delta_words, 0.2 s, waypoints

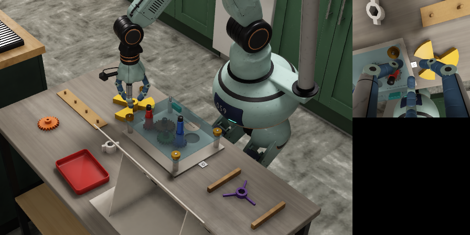R -124 1016 1361, 1 100 1, 7 -1 100, 38, tips 0 -27 147, 23 13 146, -23 13 146. Base. Camera 1115, 1 63 78, 100 -2 0

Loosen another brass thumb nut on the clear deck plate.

R left 3 up 8 near 29 cw 24 open 1t500501500i500500500m500500500 B500500500
